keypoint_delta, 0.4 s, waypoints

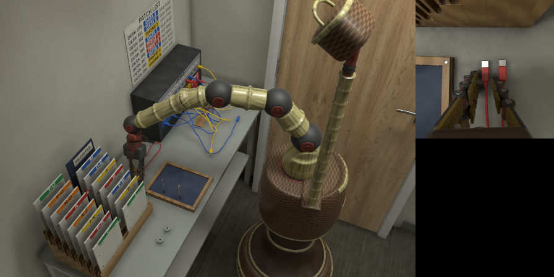R -328 1484 1233, -3 97 -26, -93 7 35, 24. Camera 2308, 0 71 71, 100 0 0

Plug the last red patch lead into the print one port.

R500503500478501509522498492
